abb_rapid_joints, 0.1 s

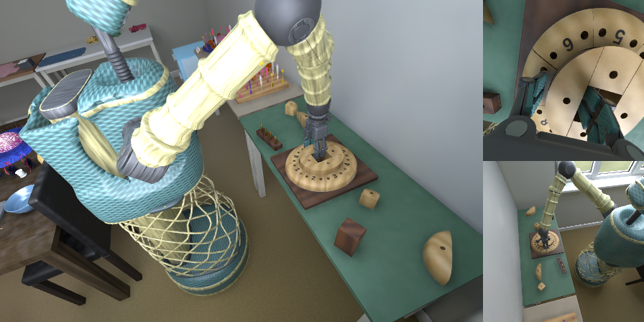R joints 131 10 28 113 -51 -35 47, 664 -64 74, 0 0 -100, 18 -98 0, 66. Torso joints 579. Base. Camera 334 -764 803, 1 71 -71, 97 -17 -15
MoveAbsJ [131.4,10.3,27.5,112.6,-51.3,-35.5,47.0], vmax, fine, tool0;
g_MoveTo 65.8;
Set_torso [579.1];
Set_base [0.0,0.0,0.0];

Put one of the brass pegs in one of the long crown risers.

MoveAbsJ [132.1,10.7,27.8,112.7,-50.9,-36.1,46.7], vmax, fine, tool0;
